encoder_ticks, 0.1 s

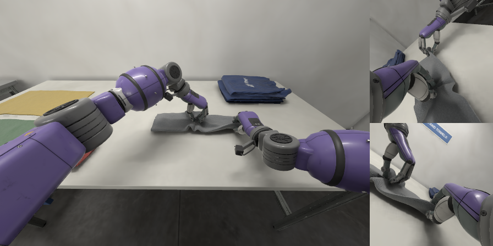R joints 120 64 -108 126 -5 -62 100, 589 -211 829, 58 0 -82, 82 0 58, 3, tips 18 41 122, 20 59 126, 4 58 124, -13 55 122. L joints 116 10 -72 52 100 -70 -55, 637 -52 829, 7 -1 -100, 0 100 -1, 10, tips 15 -35 124, 21 -61 125, 4 -61 125, -12 -60 122. Torso joints 278. Base. Head 0 40. Camera 209 0 1169, 76 0 -64, 0 -100 0
3409,2777,821,3484,1994,1345,3187,3,18,41,122,20,59,126,4,58,124,-13,55,122,3364,2158,1226,2640,3186,1252,1422,10,15,-35,124,21,-61,125,4,-61,125,-12,-60,122,278,0,0,2048,2048,2505

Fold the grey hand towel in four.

3409,2778,821,3484,1994,1345,3187,0,17,54,117,20,46,121,4,55,123,-13,54,122,3361,2162,1231,2644,3189,1253,1420,21,15,-26,124,21,-65,125,4,-65,125,-12,-65,122,278,0,0,2048,2047,2505
